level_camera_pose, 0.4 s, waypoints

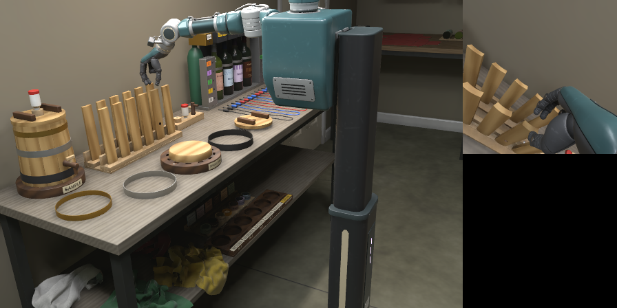R -322 421 1824, -1 100 0, -86 -1 51, 29, tips 15 25 124, 23 69 126, 6 69 125, -10 40 66, -22 39 59. Base. Camera 676, -2 37 93, 100 4 0
R419605706499600500414499551029t500500500i500500500m500500500r500500500l500500500 B500500500

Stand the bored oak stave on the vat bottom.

R419611706499600500414499552023t500503500i500495500m500496500
